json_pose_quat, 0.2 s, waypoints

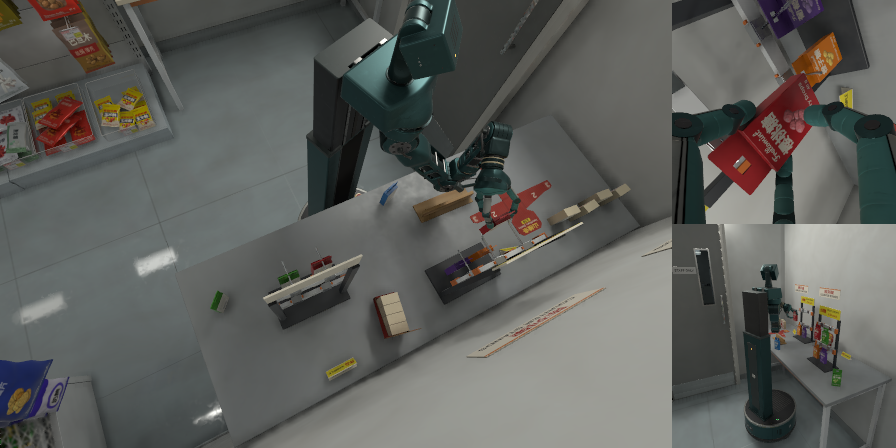R 438 81 274, 67 -23 -70, -6 93 -36, 55, tips 0 -38 152, 26 15 150, -34 20 152. Base. Camera 324 -574 1226, -20 29 -94, 71 70 7
{"arm": {"position": [0.438, 0.081, 0.274], "rotation": [0.350, -0.093, 0.918, -0.161], "gripper": 0.055, "thumb": [0.000, -0.038, 0.152], "index": [0.026, 0.015, 0.150], "middle": [-0.034, 0.020, 0.152]}, "base": [0.000, 0.000, 0.000]}

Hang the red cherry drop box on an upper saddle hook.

{"arm": {"position": [0.448, 0.077, 0.272], "rotation": [0.350, -0.093, 0.918, -0.162], "gripper": 0.040, "thumb": [0.000, -0.031, 0.150], "index": [0.026, 0.014, 0.150], "middle": [-0.025, 0.014, 0.150]}}
